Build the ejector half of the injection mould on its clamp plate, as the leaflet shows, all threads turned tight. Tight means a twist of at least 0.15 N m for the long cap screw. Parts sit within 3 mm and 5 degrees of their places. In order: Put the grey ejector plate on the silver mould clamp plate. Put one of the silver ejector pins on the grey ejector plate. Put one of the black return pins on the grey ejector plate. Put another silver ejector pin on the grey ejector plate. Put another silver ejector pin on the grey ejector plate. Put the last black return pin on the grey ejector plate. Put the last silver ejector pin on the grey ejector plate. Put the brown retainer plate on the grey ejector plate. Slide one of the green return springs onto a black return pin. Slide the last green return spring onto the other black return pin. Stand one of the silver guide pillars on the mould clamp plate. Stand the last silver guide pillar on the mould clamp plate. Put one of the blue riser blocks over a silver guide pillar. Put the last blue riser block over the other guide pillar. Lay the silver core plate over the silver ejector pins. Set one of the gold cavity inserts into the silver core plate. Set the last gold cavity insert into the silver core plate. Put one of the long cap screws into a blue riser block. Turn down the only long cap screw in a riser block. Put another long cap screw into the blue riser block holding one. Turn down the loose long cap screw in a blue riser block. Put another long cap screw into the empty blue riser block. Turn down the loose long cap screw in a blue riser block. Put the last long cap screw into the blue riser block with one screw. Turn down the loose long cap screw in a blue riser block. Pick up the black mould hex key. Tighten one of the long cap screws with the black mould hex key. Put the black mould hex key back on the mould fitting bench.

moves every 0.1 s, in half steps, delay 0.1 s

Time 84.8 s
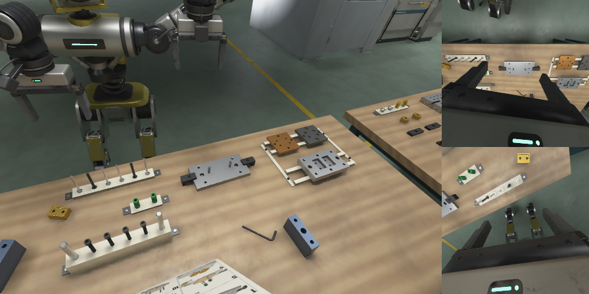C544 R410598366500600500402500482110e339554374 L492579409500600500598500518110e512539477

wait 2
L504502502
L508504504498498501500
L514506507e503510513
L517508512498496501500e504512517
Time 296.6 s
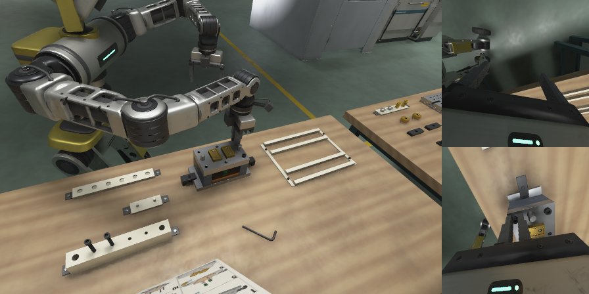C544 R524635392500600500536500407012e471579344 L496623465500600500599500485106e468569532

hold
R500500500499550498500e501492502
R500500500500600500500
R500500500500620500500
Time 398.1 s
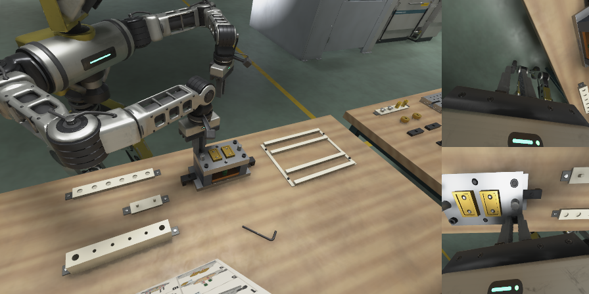C544 R495635379500600500412500452012e443580329 L511623445500600500461500408019e492572514

R500500500500622500500
R500500500500622500500
R500500500500624500500
R502500499500624500500
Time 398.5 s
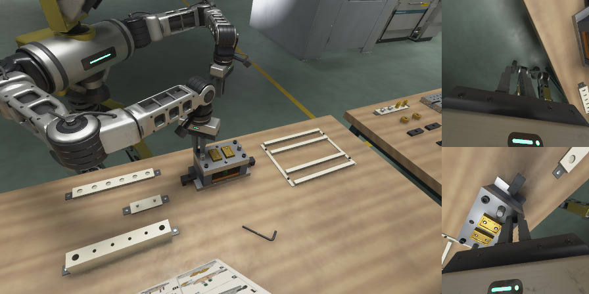C544 R495635379500600500413500549012e443580329 L511623445500600500461500408019e492572514

R502500499500622500500
R502500499500622500500
R502500499500622500500
R502500499500624500500
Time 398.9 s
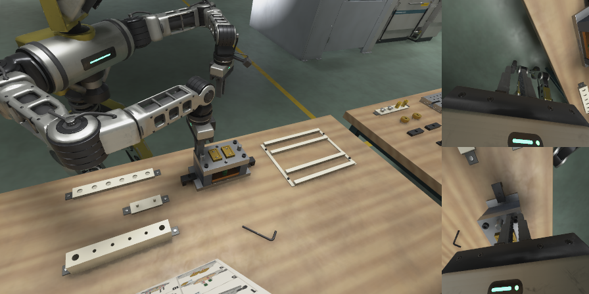C544 R495635379500600500473500596012e443580329 L510623445500600500461500408019e492572514

R502498499500624500500
R502498499500622500500
R502498499500622500500
R502498499500624500500
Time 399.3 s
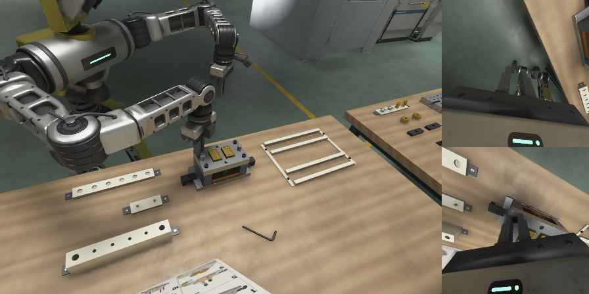C544 R495635379500600500567500574012e443581329 L511623445500600500461500408019e492572514

R502498499500624500500e502492499
R502498499500622500500
R502498499500614500510
R502498499500572500507
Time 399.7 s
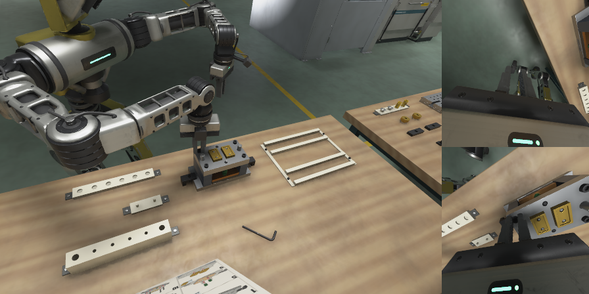C544 R495635379500600500600500494012e443580329 L511623445500600500461500408019e492572514

R500500500500518500500
R498500501500454500500
R498500501500406500500
R500500500500382500500
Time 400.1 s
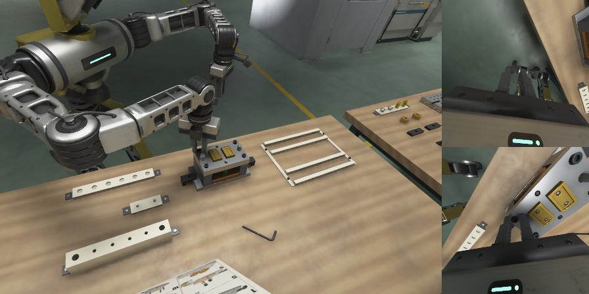C544 R495635379500600500600500497019e443580329 L511623445500600500461500408019e492572514

R500502500500378500500
R500500500500378500500
R500500500500378500500
R500500500499376498500
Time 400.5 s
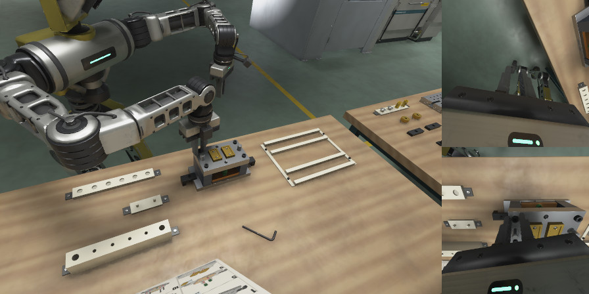C544 R495635379500600501566500575019e443580329 L511623445500600500461500408019e492572514

R500500500499376498500
R500500500500378500500
R500500500500378500500
R500500500500378500500
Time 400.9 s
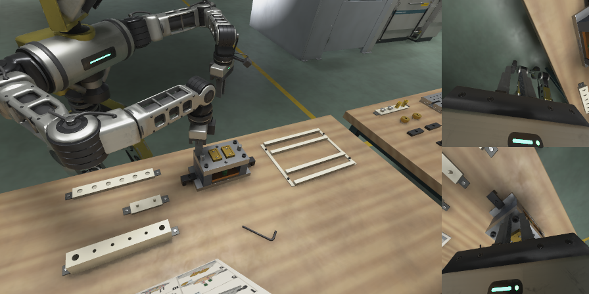C544 R495635379500600500493500600019e443580329 L511623445500600500461500408019e492572514

R500500500500378500500
R500500500500378500500
R500500500500376500500
R500500500500376500500
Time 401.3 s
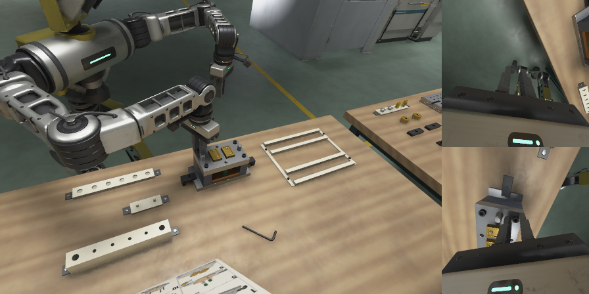C544 R495635379500600500418500557019e443580329 L511623445500600500461500408019e492572514

R500500500500378500500
R500500500500378500500
R500500500500378500500
R500500500500378500500
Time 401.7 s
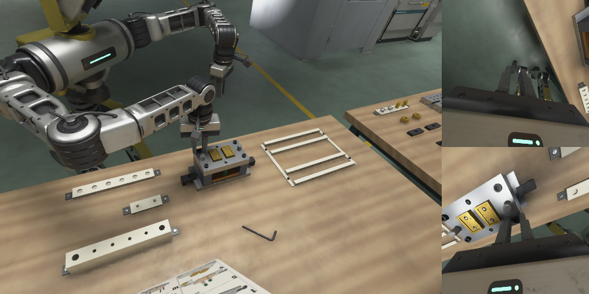C544 R495635379500600500408500460019e443580329 L511623445500600500461500408019e492572514

R500500500500378500500
R500500500500376500500
R500500500500376500500
R500500500500378500500
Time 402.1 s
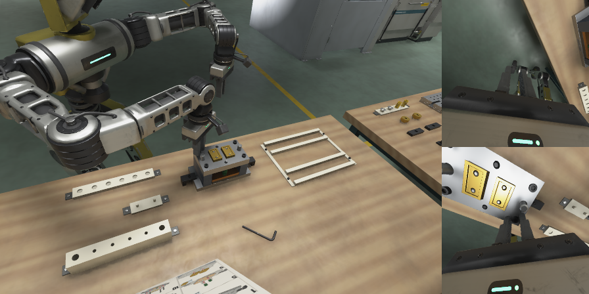C544 R495635379500600500475500403019e443580329 L511623445500600500461500408019e492572514

R500500500500386500481
R500500500500428500500
R500500500500472500500
hold
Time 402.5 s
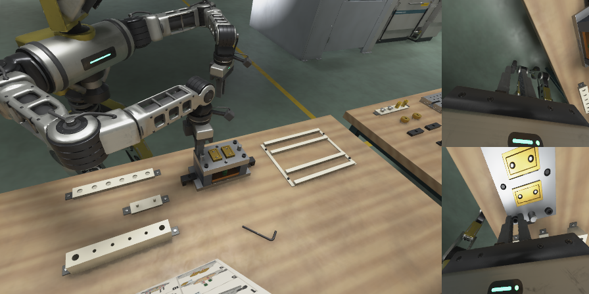C544 R495635379500600500537500407012e443580329 L511623445500600500461500408019e492572514

hold
hold
R502500499500550500500
R502500499500600500500
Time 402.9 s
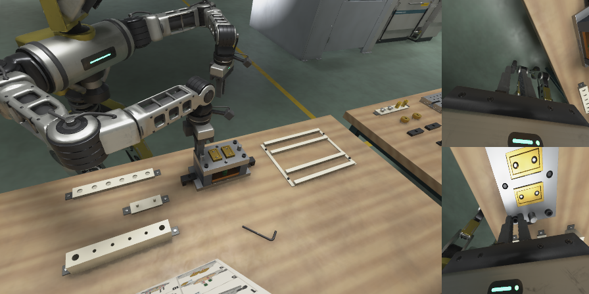C544 R495635379500600500536500407012e443580329 L511623445500600500461500408019e492572514

R502500499500622500500
R500500500500624500500
R500500500500624500500
R500500500500622500500
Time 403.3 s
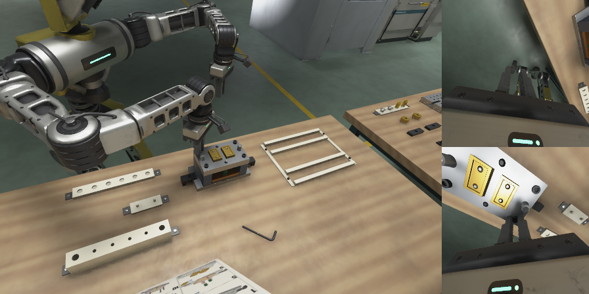C544 R495635379500600500442500419012e443581329 L511623445500600500461500408019e492572514

R500500500500622500500
R500498500500622500500e503492500
R500498500500622500500
R500498500500624500500
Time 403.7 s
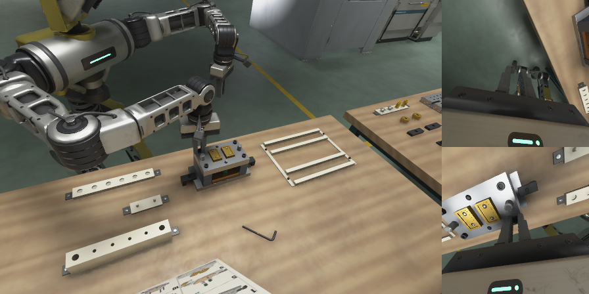C544 R495635379500600500400500495012e443580329 L511623445500600500461500408019e492572514

R500498500500624500500
R500498500500622500500
R500498500500622500500
R502498499500622500500
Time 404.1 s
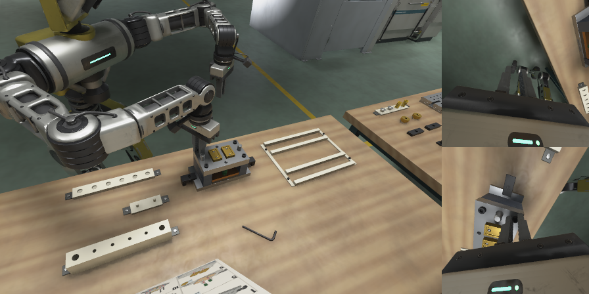C544 R495635379500600500434500575012e443580329 L511623445500600500461500408019e492572514

R502498499500624500500
R502498499500624500500
R502498499500622500500
R502498499500622500500
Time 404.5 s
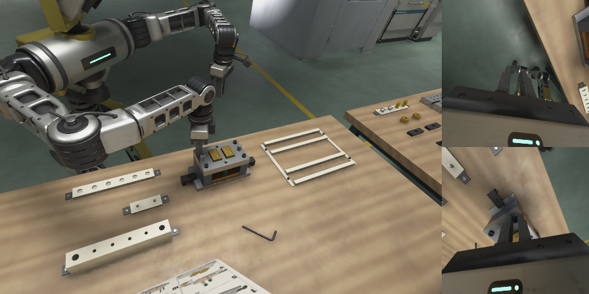C544 R495635379499600500506500600012e443580329 L511623445500600500461500408019e492572514

R502498499500624500500
R502498499499624498500
R502498499499622498500
R502498499500622500500
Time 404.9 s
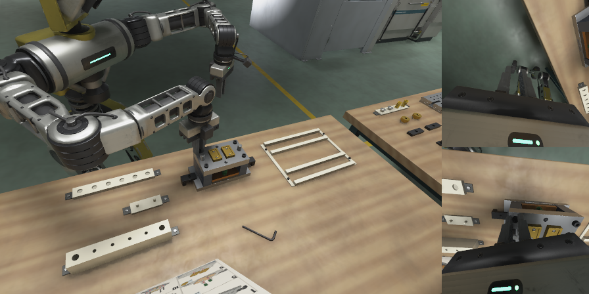C544 R495635379500600500582500557012e443581329 L511623445500600500461500408019e492572514

R502498499500624500500
R502498499500616500500
R500498500500574500500
hold
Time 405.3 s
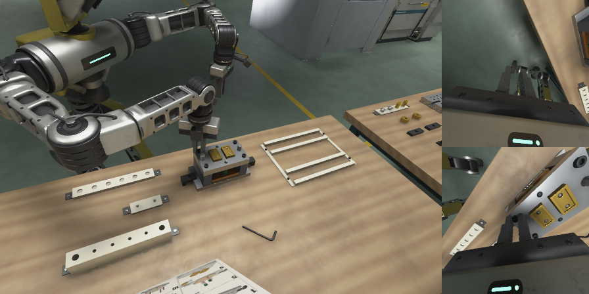C544 R495635379500600500597500477012e443581329 L511623445500600500461500408019e492572514

hold
hold
R501498502500500500510
R501498502500500500507
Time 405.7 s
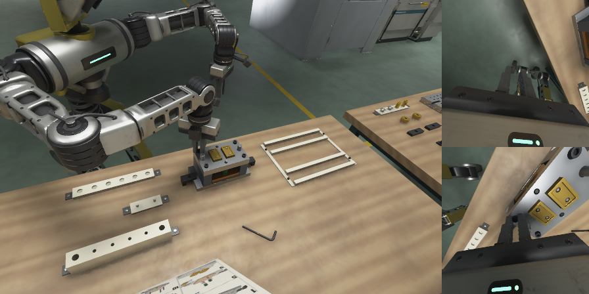C544 R495635379500600500596500473022e443581329 L511623445500600500461500408019e492572514

R500500500
hold
R499492498
R500476500
R503460495499498498500
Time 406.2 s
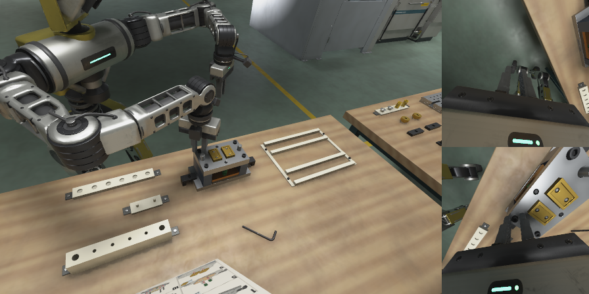C544 R495634379500600500596500473019e443581329 L511623445500600500461500408019e492572514

R508454488497490500500
R520464471491478502509
R536484450487464503500
R553506429480450501500
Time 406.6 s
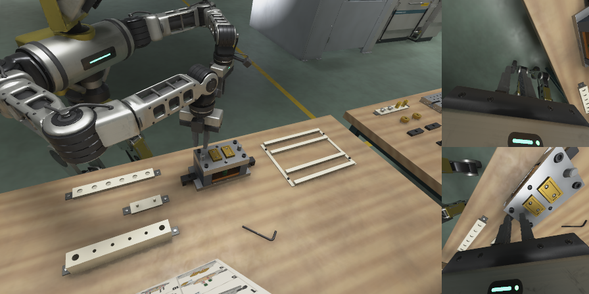C544 R498626375500600496599500484028e444575330 L510623445500600500461500408019e492572514

R563524413476438499500
R571534406473432496500
R577538401474430493500
R580538401474428487500
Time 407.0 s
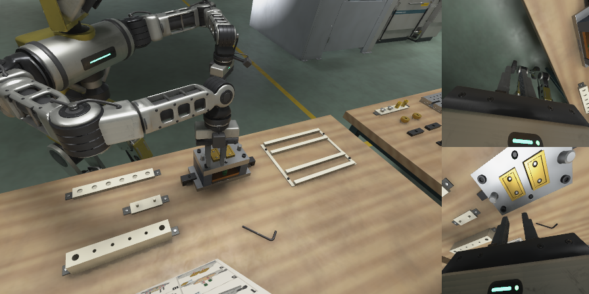C544 R509630359504598482597500522028e445575332 L511623445500600500461500408019e492572514

R581538403476428483500
R579540407478428482500
R576542410481432480500
R566546426485442481500
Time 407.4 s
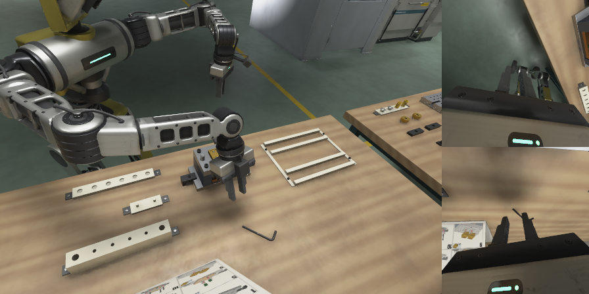C544 R528639336528592473569500573028e443581330 L511623445500600500461500408019e492572514

R550550444490456485500
R532548466494470489500
R517538483496484493500
R506524495
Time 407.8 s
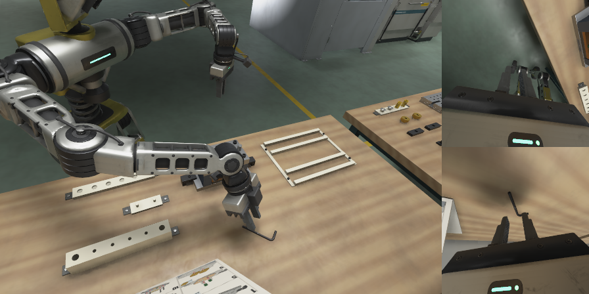C544 R537647326543588477546500589028e442587329 L511623445500600500461500408019e492572514

R501512502
hold
hold
R500500500
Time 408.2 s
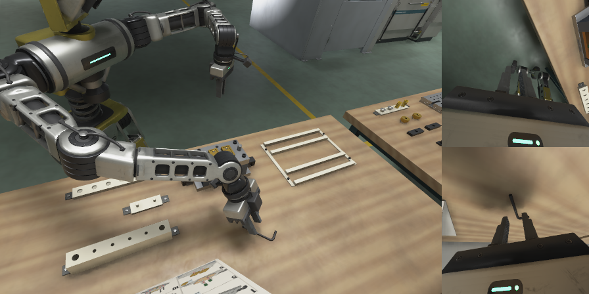C544 R537651325545587478544500590028e442589330 L511623445500600500461500408019e492572514

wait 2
R500510500 L501498489504488502505
R500518500 L502496477508474501500
R501528502 L502494462515458503500
R500528500 L502492452518444506500
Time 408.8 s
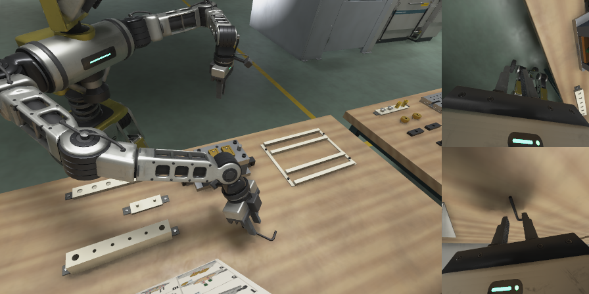C544 R537652325545587478544500590028e443590330 L511622443499600503469503405024e494571511

R500524500 L499490436522430511500
R500516500 L497488427525420515500e536478393
L495486419525414521500e528482389
R500502500500500500472 L496484413522412524500e519492397
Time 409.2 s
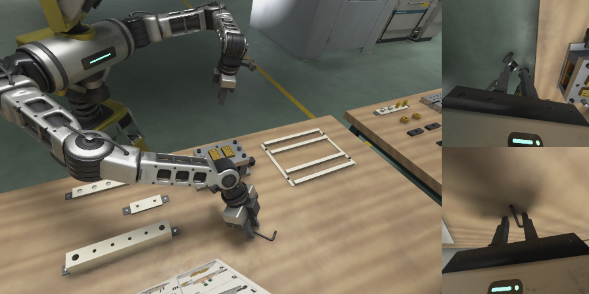C544 R537658325545587478544500590028e443593331 L510620428484597517524521405024e503567486

L496484410517414527500e512506410
L495484409511414530500e508514424
L495484406504414530500e504516442
L498484403500414531500e501518460
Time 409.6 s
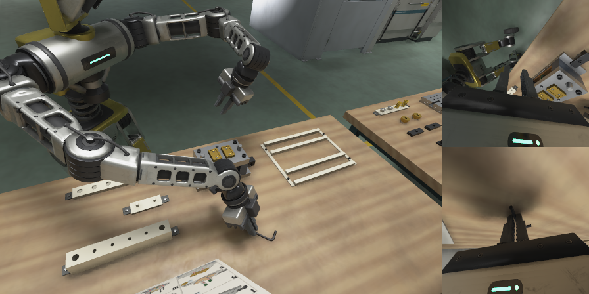C544 R537658325545587478544500590006e443593331 L509616408455589508568541440024e505569469

L502484405494418531500e503520475
R501498502 L503486409490424526500e502516493
R501484502500498500500 L504486422488436520500
R498466504500494503500 L503488438490448516500
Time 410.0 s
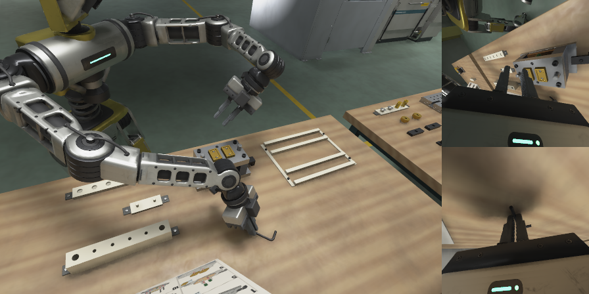C544 R537658325545587478544500590006e443593331 L509613391442578479581554478024e505571465

R490456510497482505500 L506492457490464510500
R484454521493468511500 L506494472492476506500
R477456526489452514500e489464478 L501496486
R475458533484442515500 L499500496498496501500
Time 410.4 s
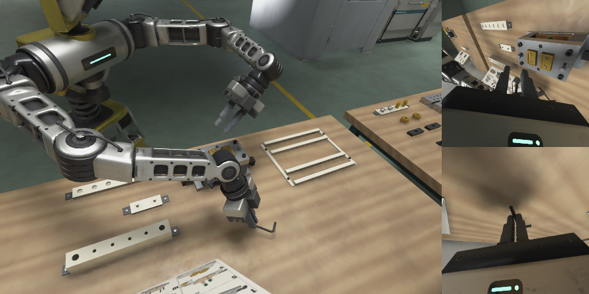C544 R536649328544588481532504595006e441588328 L510611381444571457579561498024e506574467

R471462537481436515500
R469464538480432514500
R472462538476430509500
R472462536474430506500
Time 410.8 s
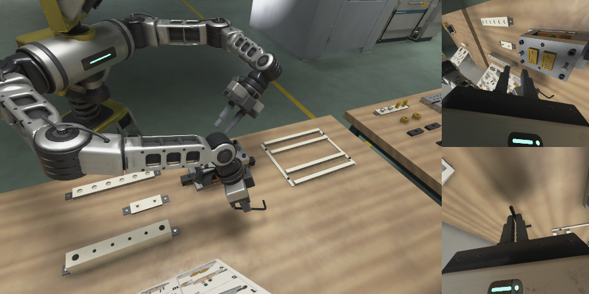C544 R530641335541591489486518597006e438581323 L510611380444570456579562499024e506574467

R471462537474430503500
R472460538474430500500
R475460539475428495500
R475460539476428489500
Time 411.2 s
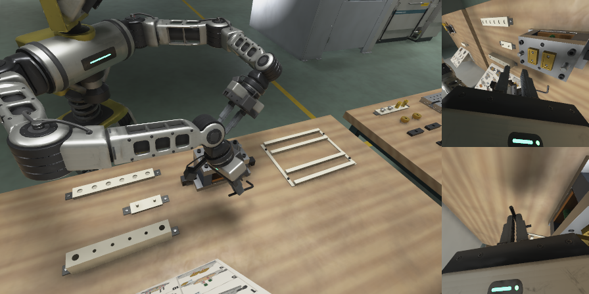C544 R524632343544590493440534572006e434576319 L510611380444570456579561499024e506574467

R475460539477426485500
R474460541479426484500
R476458543482426481500
R474458544485426479500e464490475
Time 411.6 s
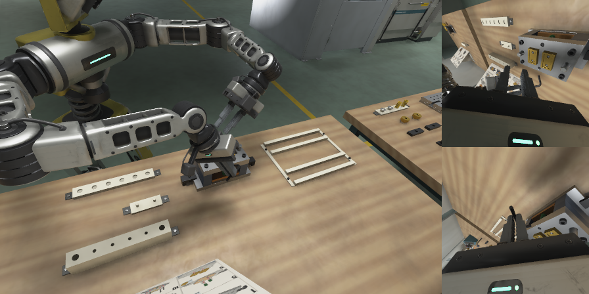C544 R519624352553585504417551525006e427572313 L510611380444571456579561499024e506574467

R474460544489426478500
R474462541491428476500
R478468536495438478500 L500500500
R481474531499450483500
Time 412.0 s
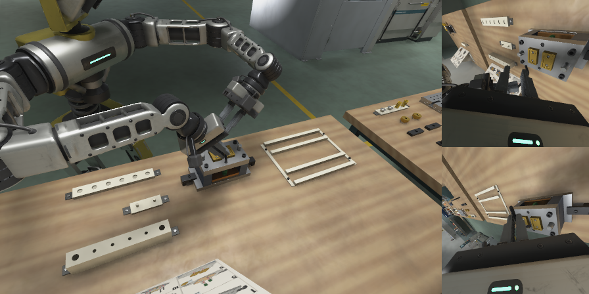C544 R513614362558576530430565471006e419573307 L510611380444571456579561499024e506574467

R485480523500464487500
R490488513499476493500
R495494507499488496500
hold
